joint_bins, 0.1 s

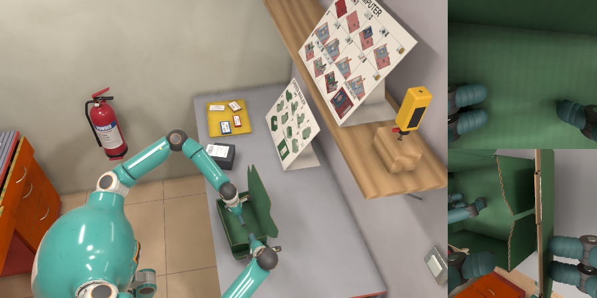R joints 103 46 -47 65 -74 88 -57, 619 -53 116, -10 59 -80, 12 -80 -59, 40, tips 0 -29 130, 12 28 131, -12 28 131. L joints 134 56 -116 92 -82 59 -18, 603 167 11, 21 7 -98, 20 -98 -3, 56, tips 0 37 134, 12 -37 137, -12 -36 136. Torso joints 359. Base. Camera 489 -702 1404, 5 68 -73, 99 -13 -5

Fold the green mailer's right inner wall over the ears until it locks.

128 128 128 127 128 128 127 80 128 128 128 128 128 128 128 128 128 128 128 128 128 128 128 128 117 128 128 128 128 128 127 128 128 128 128 128 128 128
